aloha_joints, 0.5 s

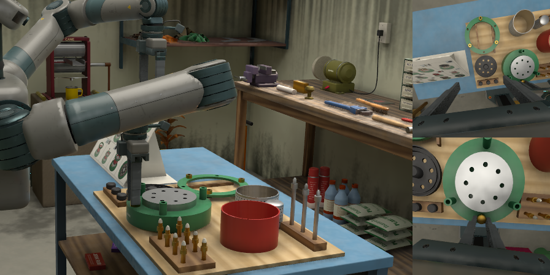R joints 107 14 -104 125 -81 73 -68, 413 3 84, 0 0 -100, -8 -100 0, 27. L joints 131 44 -107 101 -60 97 -125, 546 261 325, 0 0 -100, 0 -100 0, 128. Torso joints 625. Base. Camera -116 -1632 646, 40 89 -22, 92 -40 4
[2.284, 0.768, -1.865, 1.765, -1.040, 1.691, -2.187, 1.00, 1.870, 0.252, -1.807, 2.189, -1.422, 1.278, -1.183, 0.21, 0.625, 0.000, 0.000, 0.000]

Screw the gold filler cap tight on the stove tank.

[2.283, 0.768, -1.866, 1.766, -1.041, 1.689, -2.187, 1.00, 1.899, 0.238, -1.840, 2.180, -1.410, 1.243, -0.602, 0.15, 0.626, 0.000, 0.000, 0.000]
